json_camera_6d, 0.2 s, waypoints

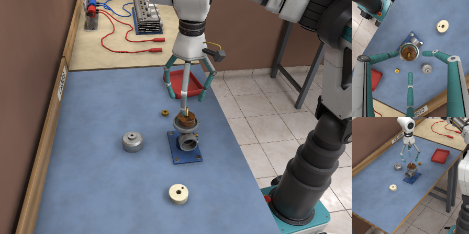R 27 -43 758, -4 75 66, -93 21 -30, 75, tips 0 -44 199, 38 22 199, -38 22 200. Camera 647, 4 -75 -66
{"arm": {"position": [0.027, -0.043, 0.758], "rotation": [0.362, 0.623, -0.693, -0.931, 0.208, -0.299], "gripper": 0.075, "thumb": [0.000, -0.044, 0.199], "index": [0.038, 0.022, 0.199], "middle": [-0.038, 0.022, 0.200]}}

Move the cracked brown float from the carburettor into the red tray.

{"arm": {"position": [0.031, -0.012, 0.787], "rotation": [0.362, 0.624, -0.692, -0.931, 0.214, -0.294], "gripper": 0.075, "thumb": [0.000, -0.044, 0.199], "index": [0.038, 0.022, 0.199], "middle": [-0.039, 0.022, 0.200]}}
